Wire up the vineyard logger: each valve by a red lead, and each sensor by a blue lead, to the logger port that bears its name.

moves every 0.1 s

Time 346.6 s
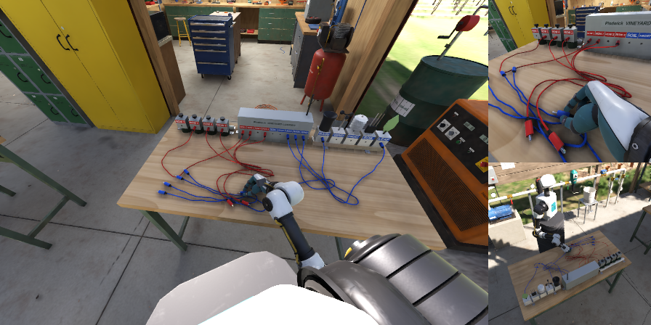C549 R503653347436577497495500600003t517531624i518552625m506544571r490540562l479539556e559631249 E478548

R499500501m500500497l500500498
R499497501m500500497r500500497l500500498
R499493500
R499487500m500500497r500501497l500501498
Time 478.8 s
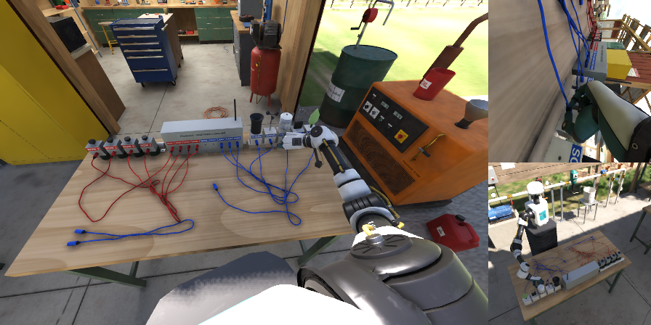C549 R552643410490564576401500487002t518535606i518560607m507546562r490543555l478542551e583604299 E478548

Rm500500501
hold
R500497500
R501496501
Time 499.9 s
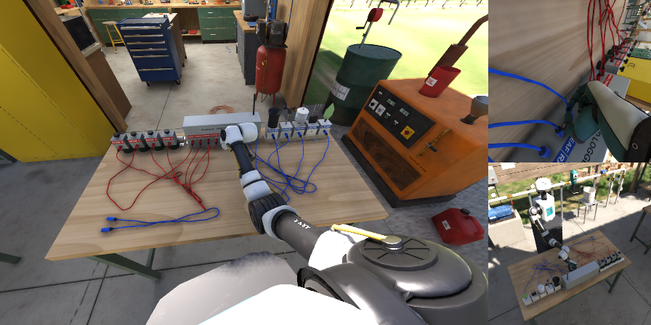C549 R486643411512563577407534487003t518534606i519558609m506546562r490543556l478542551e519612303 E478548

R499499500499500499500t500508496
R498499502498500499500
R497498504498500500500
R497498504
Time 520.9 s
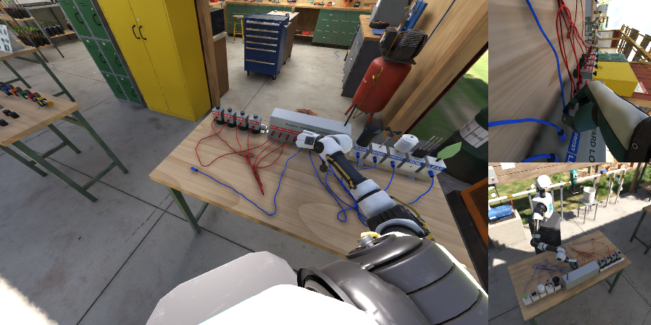C549 R573640407522568570405500530002t515535624i516559626m507545562r490543556l478541551e595602288 E478548

Rm500500501r500500501
hold
hold
R498498501499504500500
R498498503499507500500
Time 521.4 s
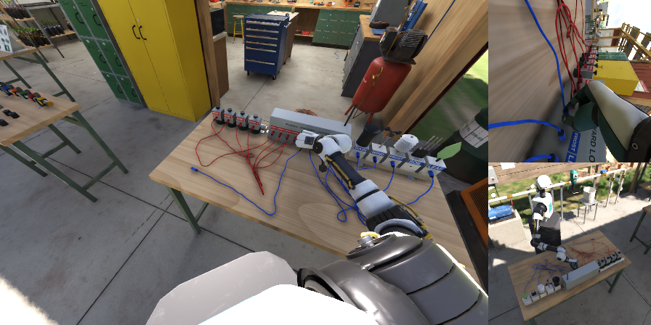C549 R573640407524569569406500533002t515535625i516559626m507545563r490543557l478541551e594603289 E478548

R497497502499506500500
hold
R499498499
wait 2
R500498499500501500500t501512496i502488495
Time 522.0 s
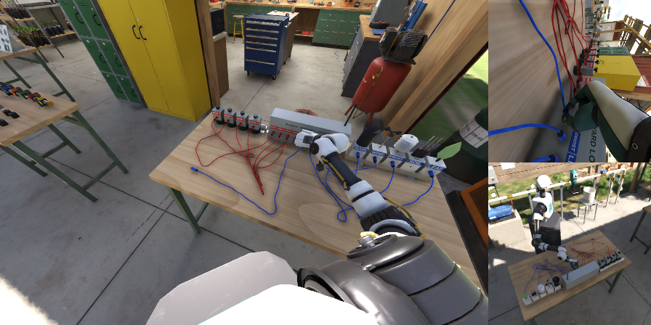C549 R572640408526569567407500537002t515535625i516559626m507545563r490543557l478541551e592604289 E478548

R501498500t502513496i503486495
R501498501t502515495r500500499
R501498503m500500499
R502498504i501486495
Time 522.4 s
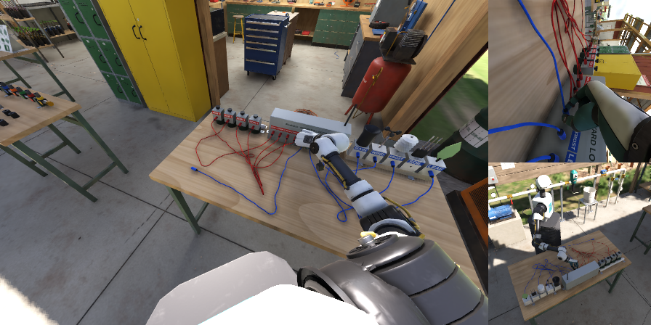C549 R573640408527569567407500537001t515535624i517559626m507545563r490543556l478541551e591604290 E478548

R502498504t502514496
R501498502
hold
R500498500t502517494i503483494
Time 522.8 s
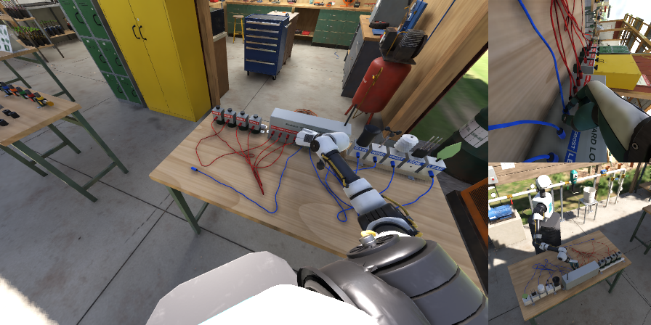C549 R574640410527569567407500537001t515535625i516559626m507545563r490543556l478541551e591604291 E478548

Rt502520493i503480493
Rt503522491i504478491
R500498502t503526489i505474488
R501498505t504529487i506472486
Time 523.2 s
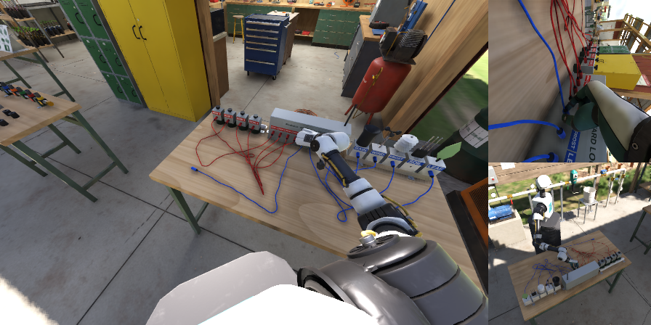C549 R574640410527569567407500537001t515536624i516558626m507545562r490543556l478541551e591604291 E478548

R502498507l500501499
R503499508
R504499507t503528488
hold
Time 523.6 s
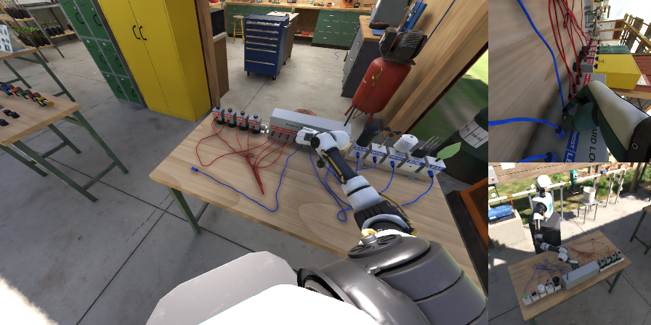C549 R575640412527569567407500537000t516536624i516558626m507545562r490543556l478542551e589604294 E478548

hold
hold
hold
R502499503t502525490i505475489
R503499505t501523491i504477490
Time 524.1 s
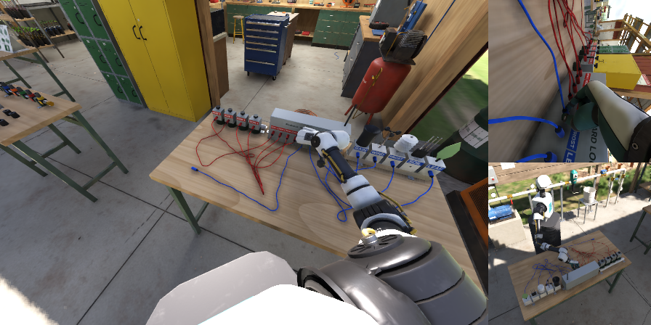C549 R575640413526570567407500537000t516536625i516558626m507545562r490543556l478542550e589604294 E478548

Rt501521492i504479491
R503499504t500520493i503480492
R501499501t500519493
R499499498t500518493i503481492
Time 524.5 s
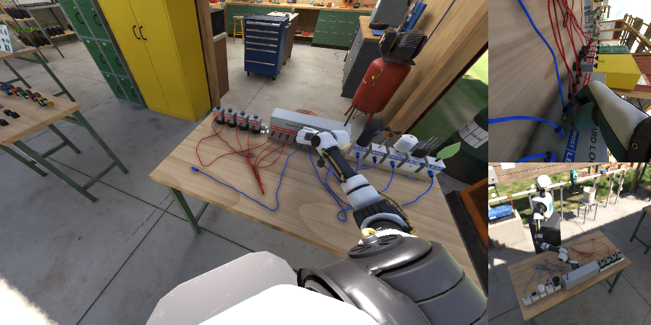C549 R575640413526570567407500537001t516536625i516558626m507545562r490543556l478542550e589604294 E478548

R499499498i503481493
R499499498t500514495i502486495
Rt501505499i501495499
Rt501499500i500501500
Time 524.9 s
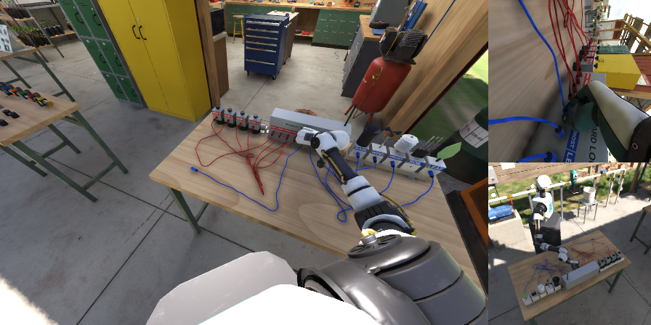C549 R575640412527569567407500537002t516535625i516559626m507545562r490543556l478542550e589604293 E478548

Rt501497500i500503500
Rt500495500i499504500
Rt499494500i499505499m500499505r500498503l500498503
Rt499496500i499503499m500499504r500497504
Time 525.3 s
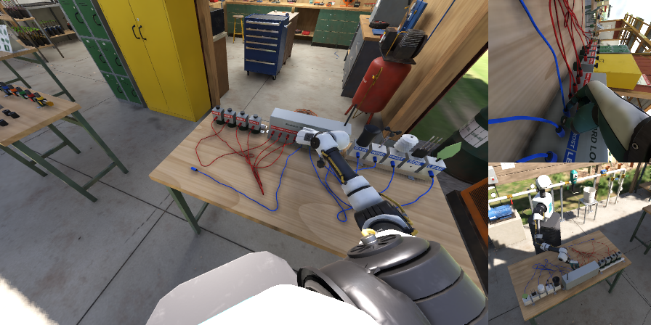C549 R575640412527569567407500537009t516530625i515564626m507544565r490542557l478541552e589604293 E478548

Rt499499500i500501500m500499508r500499505l501498506
R497497497m499500505r500499503l501499503
R491492492i500499500
R482487486500498500500m500500502r500500502l500500502
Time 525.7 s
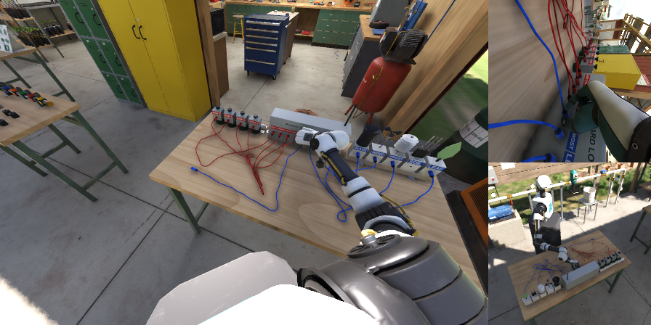C549 R573639410527569567407500537010t515529625i515564626m506544571r490540561l479540556e589604292 E478548

R467485480500492500500m500500502r500500502
R454489477500486500500m500500502r500500502
R444493477500481500500m500500502r500500502l500500502
R440496478500479500500m500500502r500500502
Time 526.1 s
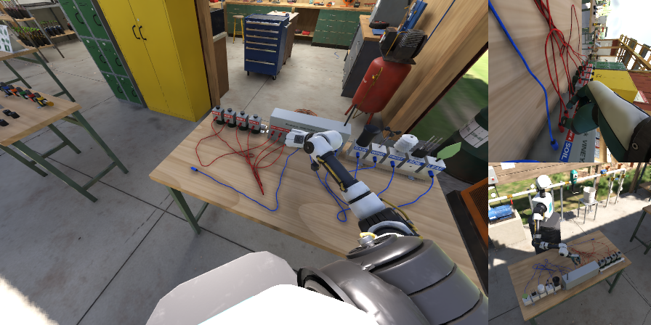C549 R555636402514569571402500519009t515529625i515564625m506543573r490540564l478540558e591606288 E478548

R438498479499477500500r500500502
R439499480499477500500l501500501
R439499481500477500500
R439500481500478500500
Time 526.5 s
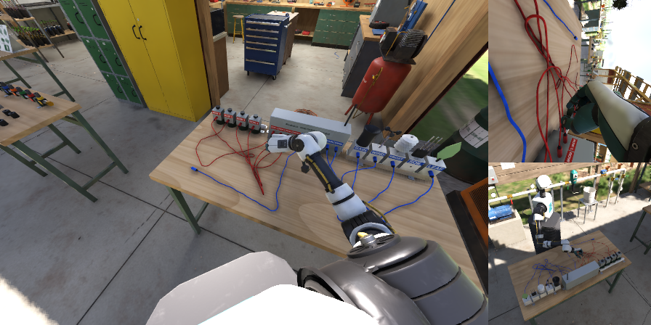C549 R532636395493569572401501490009t515529625i515564625m506543574r490540566l479539560e582612289 E478548

R439500481500477501500
R439500482500477501500
R439500482500477500500
R438499482499477500500
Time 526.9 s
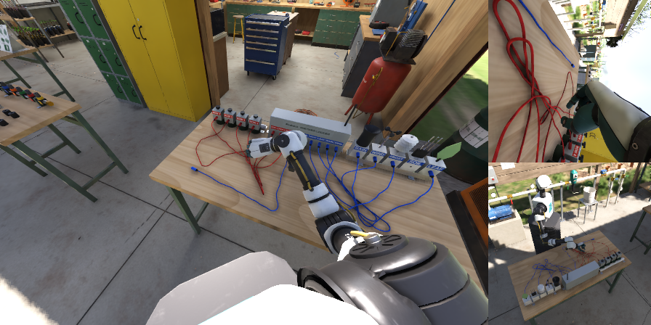C549 R508637387472569567408500461009t515529625i515564625m506543574r490540566l479539560e566618293 E478548

R439499482499477500500
R440499482500478500500
R440500482500478500500
R438500481500478500500
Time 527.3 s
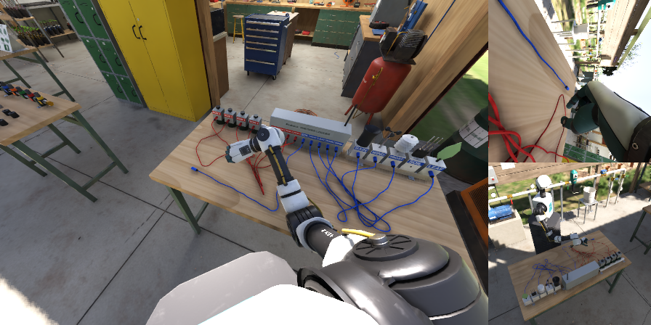C549 R484637380453569555424500435009t515529625i515564625m506543574r490540566l479539560e546620297 E478548

R438501482500478500500
R438502483500478500500
R441504485499480499500
R447507488500482499500
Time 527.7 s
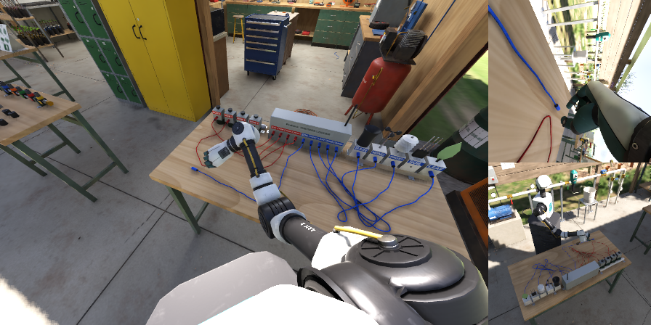C549 R461639374440570540444500417009t515529625i515564625m506543574r490540566l479539560e526615301 E478548

R457512491500488500500
R470514496500494500500
R485510498
R494503499
